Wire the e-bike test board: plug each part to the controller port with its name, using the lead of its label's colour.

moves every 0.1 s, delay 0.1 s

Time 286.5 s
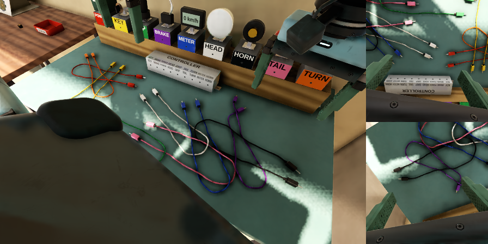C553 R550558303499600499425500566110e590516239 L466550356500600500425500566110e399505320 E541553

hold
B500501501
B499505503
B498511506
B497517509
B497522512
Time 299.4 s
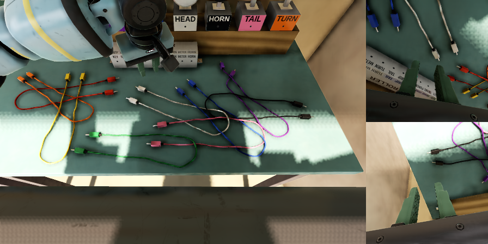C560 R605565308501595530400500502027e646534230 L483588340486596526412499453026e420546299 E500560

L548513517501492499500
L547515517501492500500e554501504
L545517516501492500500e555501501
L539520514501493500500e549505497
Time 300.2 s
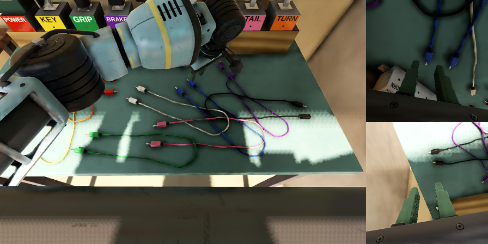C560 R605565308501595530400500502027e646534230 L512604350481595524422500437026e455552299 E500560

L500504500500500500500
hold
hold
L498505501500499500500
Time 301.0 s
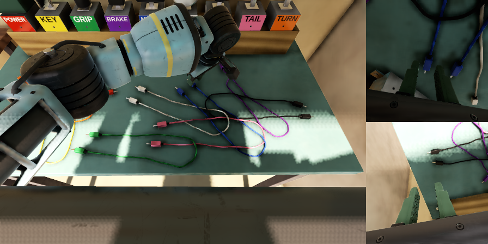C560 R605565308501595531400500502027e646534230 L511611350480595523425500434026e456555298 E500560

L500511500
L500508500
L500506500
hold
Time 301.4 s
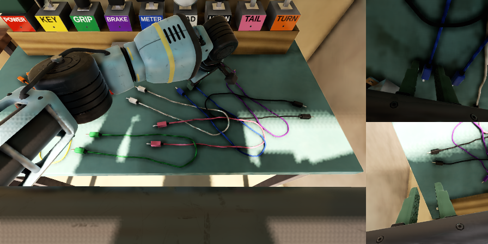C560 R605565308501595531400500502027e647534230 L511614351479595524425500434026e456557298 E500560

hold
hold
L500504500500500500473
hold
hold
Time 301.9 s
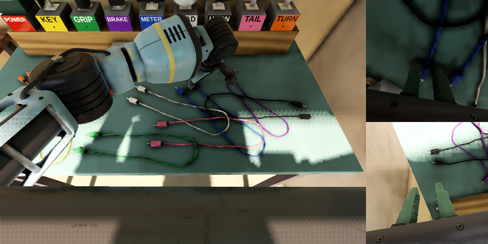C560 R605565308501595531400500502027e647534230 L511614350478595523425499434012e457557298 E500560

hold
hold
hold
L501494502
L501484502500501499500
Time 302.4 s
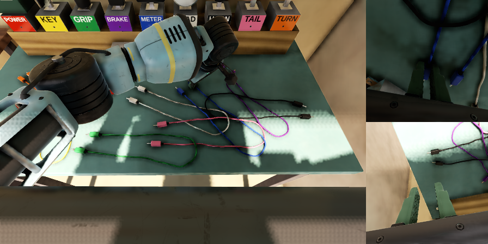C560 R605565308501595531400500502027e647534230 L511614350479595523425499434011e457557298 E500560

L500477501500507499500e491485505
L499476499499513499500
L498475499499516500500
L497476499499518500500
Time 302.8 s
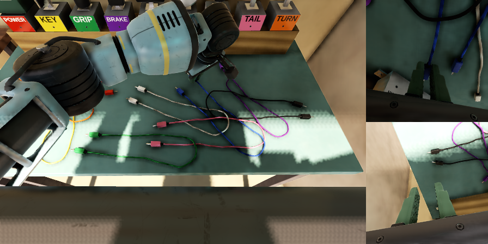C560 R605565308501595531400500502027e647534230 L511605351483595525417500444011e452551300 E500560

L494477497500519500500
L489480496500518500500
L484491497500518500500
L482505499500518500500
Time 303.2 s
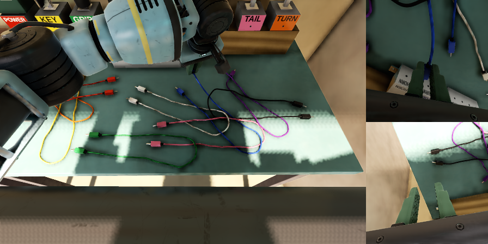C560 R605565308501595531400500502027e646534230 L507596350491595529405500469011e441548301 E500560

L486515505501518500500
L492519512501518500500
L496521517501514501500
L497520521501509501500e503505499
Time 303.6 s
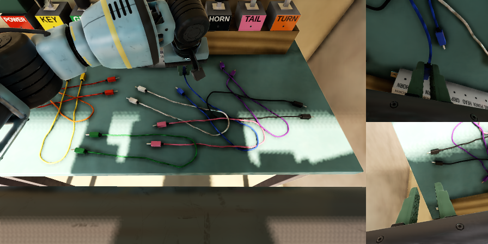C560 R605565308501595531400500502027e647534230 L502602353498595531400500495011e434552301 E500560

L499514521501505500500e507502500
L499508520
L500504512
L501501504
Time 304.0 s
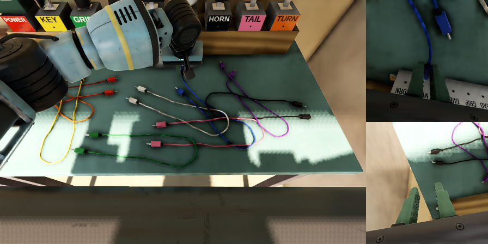C560 R605565308501595531400500502027e646534230 L501608360500595532400500501011e437553301 E500560

hold
hold
L499500504
L499501508
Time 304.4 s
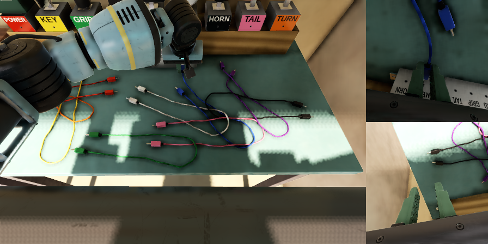C560 R605565308501595531400500502027e646534230 L502608362500595532400500501011e438553301 E500560

L500501508
L501500507
L500500509
L500499510
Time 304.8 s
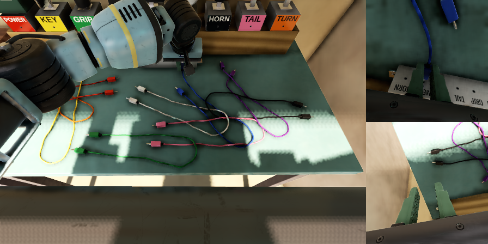C560 R605565308501595531400500502027e646534230 L501608365500595531400499501011e441553301 E500560

L501499508
hold
L501500506
hold
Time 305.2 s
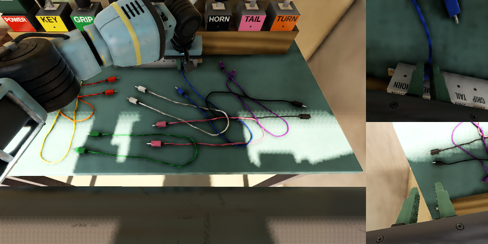C560 R605565308501595531400500502027e647534230 L501608366499595530400499500011e442553301 E500560

L501500506
L500500510503500500500
L500500516504500500500
L500500519505501499500
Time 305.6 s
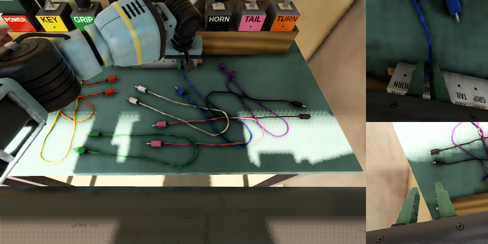C560 R605565308501595531400500502027e647534231 L501608367499595531400499500011e443553301 E500560

L500501520506501499500
L500501519
L500500515
L500500506502501499500
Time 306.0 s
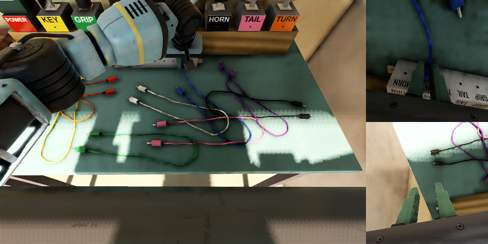C560 R605565308501595531400500502027e647534231 L501608369499595531400499500011e444553301 E500560

L500499498500501499500
L500499496
L500499496500500500500
hold
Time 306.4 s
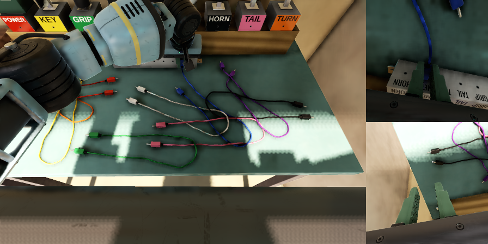C560 R605565308501595530400500502027e646534230 L501608367500595531400499501011e442553300 E500560

hold
L500499501
L500499504499500500510
L500499505499500500509
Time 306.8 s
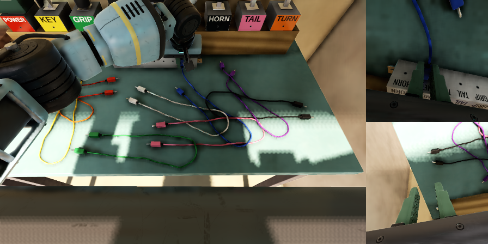C560 R605565308501595531400500502027e647534230 L501608368500595531400499501013e444553300 E500560

L500500503500500500500
hold
hold
hold
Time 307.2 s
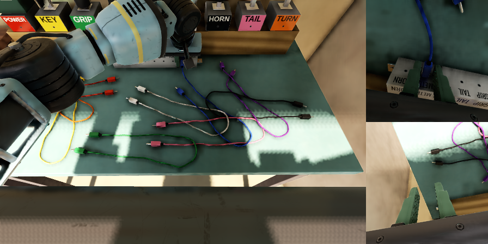C560 R605565308501595530400500502027e646534230 L501608369500595531400499501020e444553300 E500560

hold
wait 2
L500490496
L500481492e492487503
L500475487499497500500
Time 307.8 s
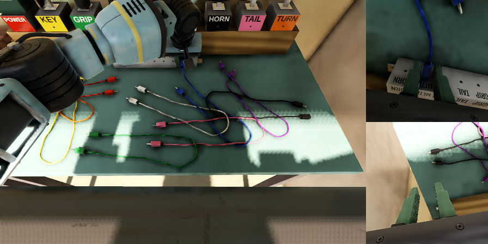C560 R605565308501595530400500502027e646534230 L501605368500595531400500501020e442550301 E500560

L498476482498493500500
L494481481498488499500
L488488482498483499507
L483494484498481499500
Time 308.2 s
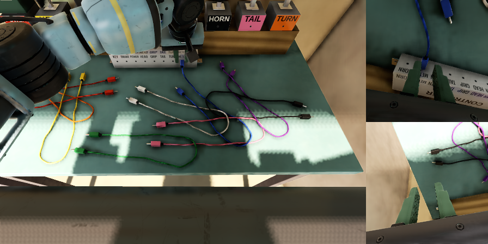C560 R605565308501595531400500502027e646534230 L499596361497596529401500487020e437547301 E500560

L479497486498481500500
L478499488498482500500
L477501489498482500500
L477502490499482500500
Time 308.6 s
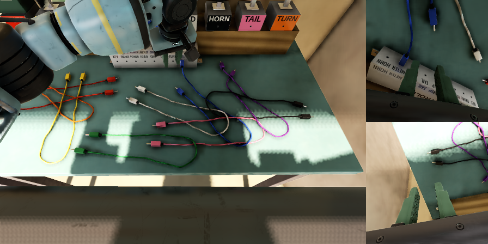C560 R605565308501595531400500502027e646534230 L491595355490596525408500460027e430548301 E500560

L477502490499481501500
L477502490499481501500e485501497
L477502491500482501500e484500497
L477503491500482501500e486502497
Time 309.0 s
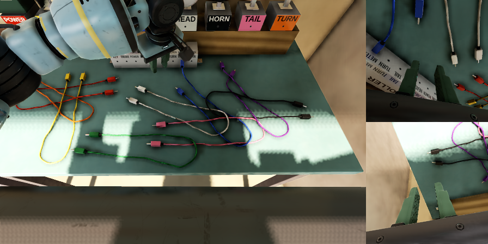C560 R605565308501595531400500502027e646534230 L481596351483596520423499436027e423549300 E500560

L477505491500482501500e486504496
L478507491501481501500
L479510492501481501500
L485514494501483502500
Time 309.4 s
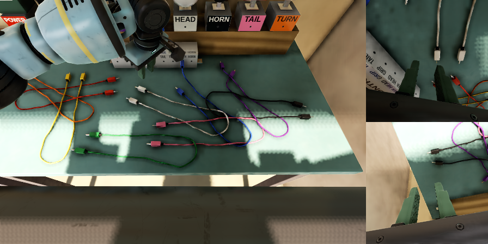C560 R605565308501595531400500502027e646534230 L471598347476596516443499418027e418552298 E500560

L491517497501486502500
L496518499501490501500
L498515500501495500500
L499509500500498500500
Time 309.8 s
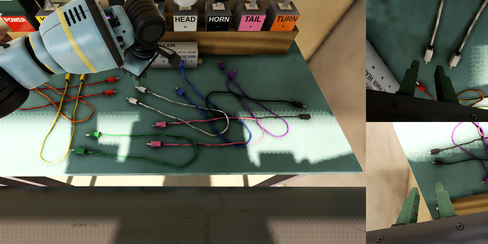C560 R605565308501595530400500502027e646534230 L467605346472595513460500409027e418556297 E500560

hold
L500500500
hold
L501502500
L502508499500501500500
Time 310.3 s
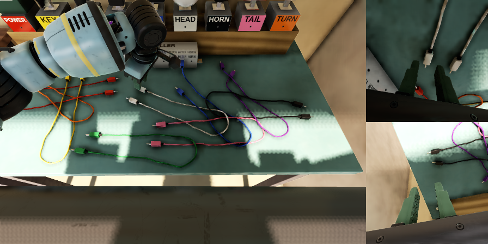C560 R605565308501595531400500502027e646534230 L467607346471595512460500408027e418557297 E500560

L503514499500502500500
L502516499500502500500
L501514500500502500500
L501511500e500501500
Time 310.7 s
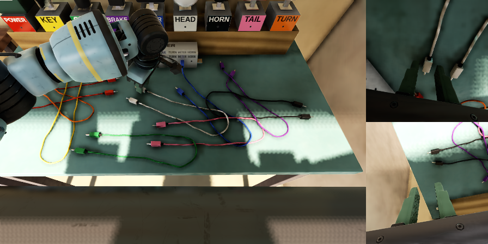C560 R605565308501595531400500502027e646534230 L468612345472595513458500409027e418560297 E500560

L501507500
L500503500
hold
L500502500500500500473
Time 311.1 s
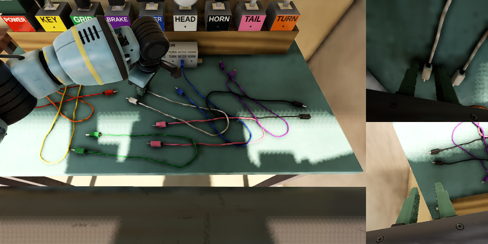C560 R605565308501595531400500502027e646534230 L468614346472595513458500409027e418559297 E500560

hold
hold
hold
hold
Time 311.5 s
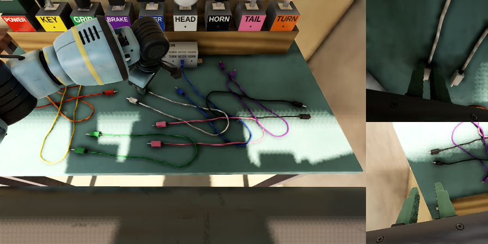C560 R605565308501595531400500502027e646534230 L468614345471595513457499409011e419559297 E500560

hold
L500493501
L500483501500501500500
L500480500499506499500
L500485499499513499500
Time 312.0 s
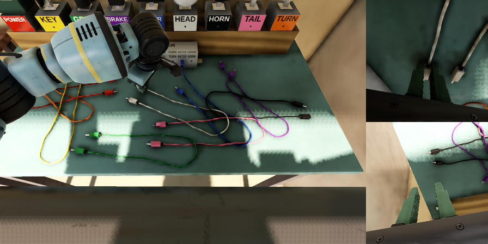C560 R605565308501595530400500502027e646534230 L468610345472595513456500410011e418557297 E500560

L499486500499516499500
L499485500498518498500
L500485500498518498500
L500485501499518499500
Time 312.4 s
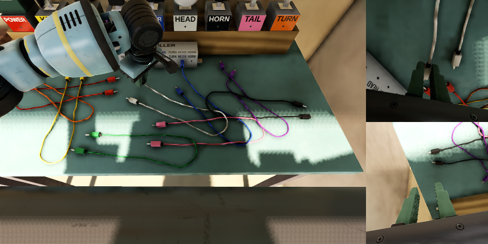C560 R605565308501595531400500502027e646534230 L468604345478596517435499424011e413554297 E500560

L500485501500518499500
L500486501500519499500e490489498
L500488503500518500500e491489498
L500491506500518500500
